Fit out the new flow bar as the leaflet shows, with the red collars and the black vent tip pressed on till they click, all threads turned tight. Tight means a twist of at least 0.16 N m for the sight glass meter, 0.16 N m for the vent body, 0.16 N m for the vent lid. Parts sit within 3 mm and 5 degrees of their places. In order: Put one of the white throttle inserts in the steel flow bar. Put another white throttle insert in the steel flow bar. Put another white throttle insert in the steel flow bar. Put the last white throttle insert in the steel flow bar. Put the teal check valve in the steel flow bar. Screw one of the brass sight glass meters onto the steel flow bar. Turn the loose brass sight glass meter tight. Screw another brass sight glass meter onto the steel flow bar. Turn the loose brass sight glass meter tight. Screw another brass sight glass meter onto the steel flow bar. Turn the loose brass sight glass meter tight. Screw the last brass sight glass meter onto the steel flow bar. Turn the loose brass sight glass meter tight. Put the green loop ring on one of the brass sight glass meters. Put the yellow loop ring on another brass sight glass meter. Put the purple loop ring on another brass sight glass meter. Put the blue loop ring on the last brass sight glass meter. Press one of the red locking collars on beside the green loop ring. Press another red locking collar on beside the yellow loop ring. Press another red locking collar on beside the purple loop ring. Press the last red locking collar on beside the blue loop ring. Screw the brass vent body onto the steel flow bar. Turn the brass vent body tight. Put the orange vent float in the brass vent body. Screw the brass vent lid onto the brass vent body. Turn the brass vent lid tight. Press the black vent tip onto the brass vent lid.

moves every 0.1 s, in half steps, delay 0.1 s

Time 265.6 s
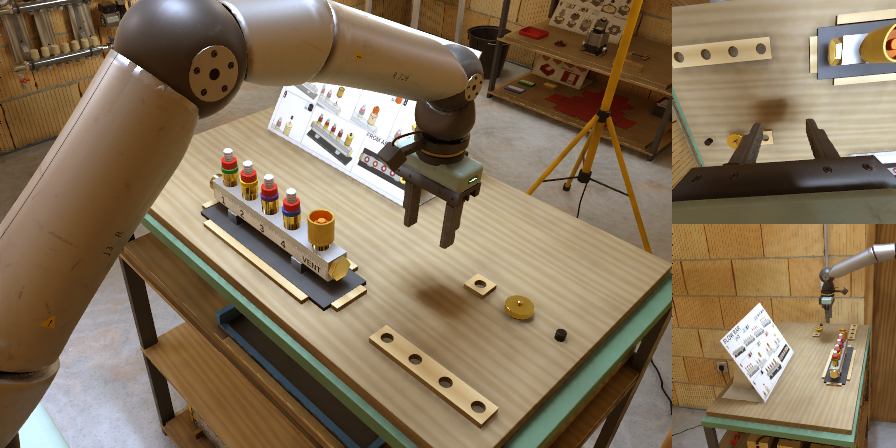C536 R539633425499600500433500574056e473547370

R602546476
R598550477
R591556477
R568552484
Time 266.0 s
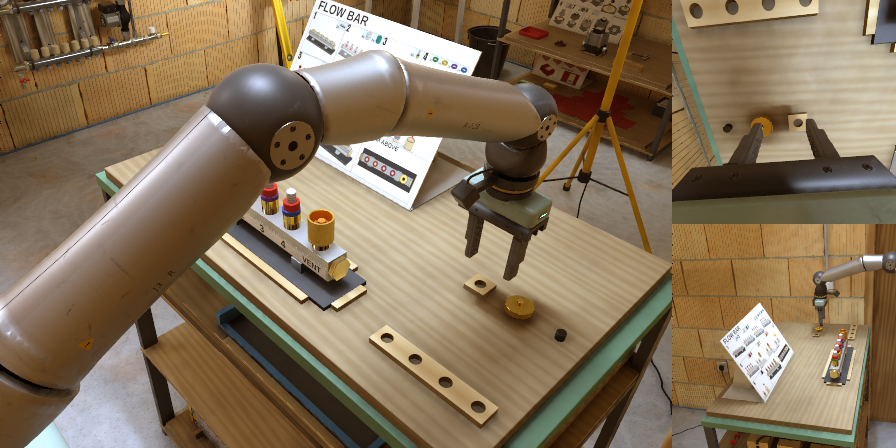C536 R561643420499600500433500574056e489563371

R543544491
R520526496
R507510498
hold
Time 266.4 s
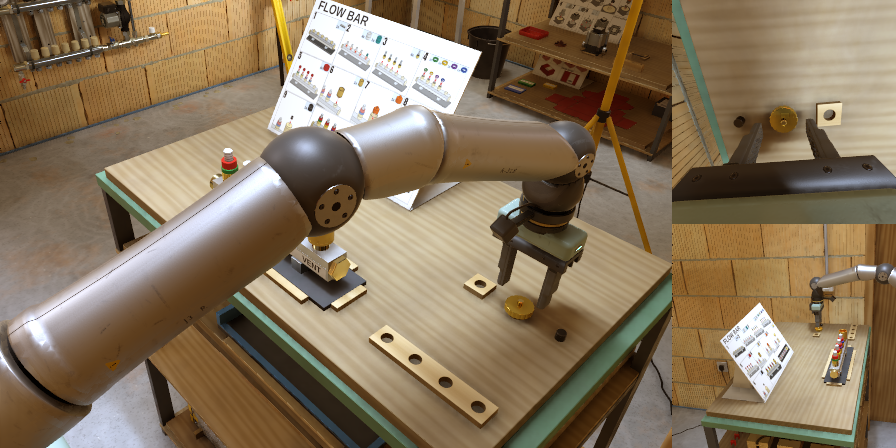C536 R572652417499600500432500574056e496576371

hold
R499518502
R499536502
R499538502
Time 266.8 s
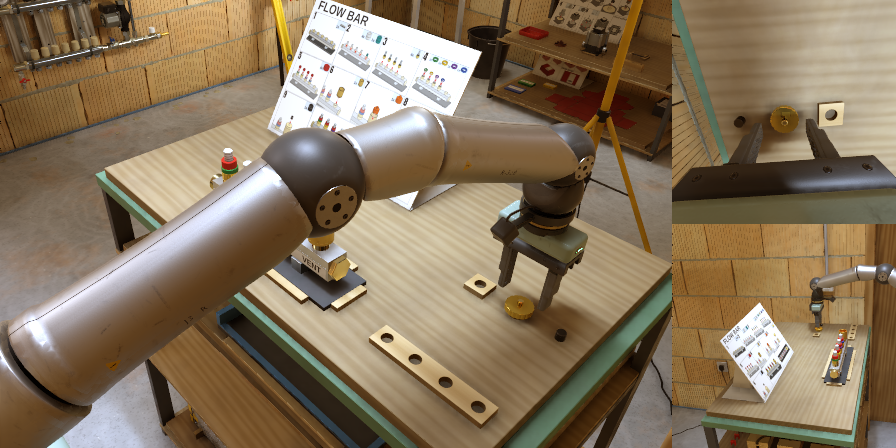C536 R572654417500600500433500574056e497576372

R499526502
R500514500
hold
hold
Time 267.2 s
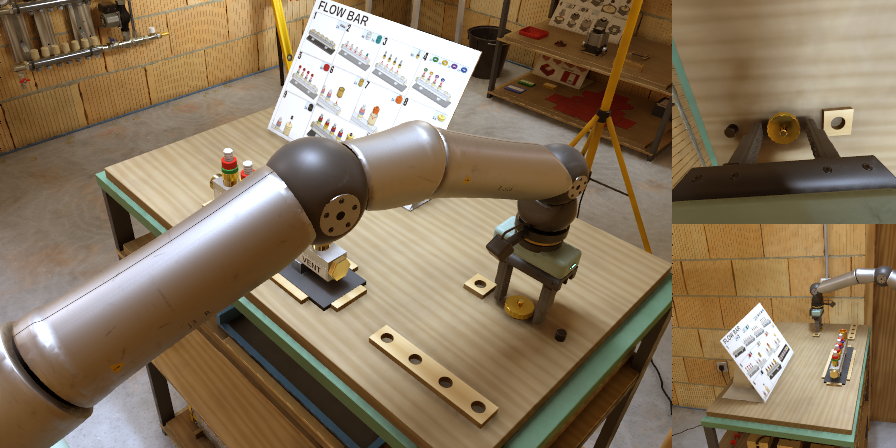C536 R572660418500600500433500574056e497578372

R500500500500500500460
R500500500500500500460
R500500500500500500460
R500500500500500500490
